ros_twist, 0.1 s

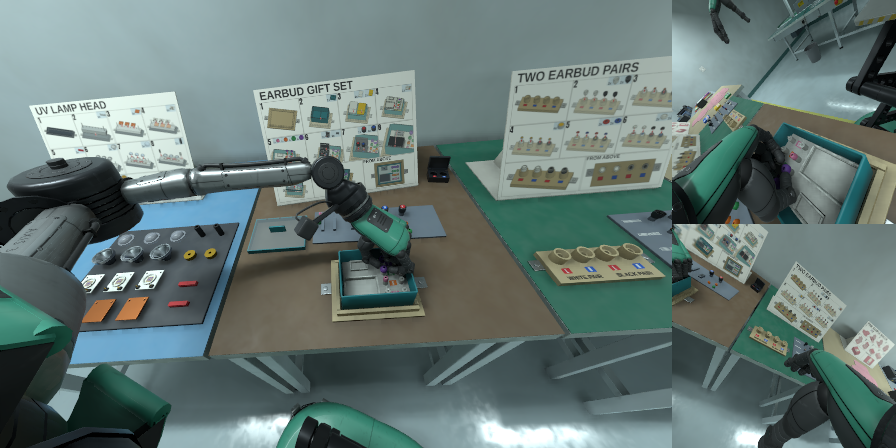R 302 -422 235, 0 0 -100, 98 21 0, 96, tips 15 -12 123, 21 106 124, 4 106 125, -13 107 122, -28 104 102. L 418 56 39, -1 -8 -100, 11 99 -8, 6, tips 17 -32 107, 18 -62 108, 6 -43 74, -10 -40 66, -22 -39 59. Base. Camera 170 32 425, 62 30 -72, 36 -93 -8

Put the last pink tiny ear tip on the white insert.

right_twist: {linear: {x: 0.000, y: 0.000, z: 0.000}, angular: {x: 0.00, y: 0.00, z: 0.00}}
right_gripper: {position: 0.096}
right_thumb: {thumb_x: 0.000, thumb_y: 0.000, thumb_z: 0.000}
right_index: {index_x: 0.000, index_y: 0.000, index_z: 0.000}
right_middle: {middle_x: 0.000, middle_y: 0.000, middle_z: 0.000}
right_ring: {ring_x: 0.000, ring_y: 0.000, ring_z: 0.000}
right_little: {little_x: 0.000, little_y: 0.000, little_z: 0.000}
left_twist: {linear: {x: -0.004, y: 0.009, z: 0.100}, angular: {x: 0.00, y: 0.00, z: 0.00}}
left_gripper: {position: 0.005}
left_thumb: {thumb_x: 0.000, thumb_y: 0.000, thumb_z: 0.000}
left_index: {index_x: 0.000, index_y: 0.000, index_z: 0.000}
left_middle: {middle_x: 0.000, middle_y: 0.000, middle_z: 0.000}
left_ring: {ring_x: 0.000, ring_y: 0.000, ring_z: 0.000}
left_little: {little_x: 0.000, little_y: 0.000, little_z: 0.000}
cmd_vel: {linear: {x: 0.000, y: 0.000}, angular: {z: 0.00}}
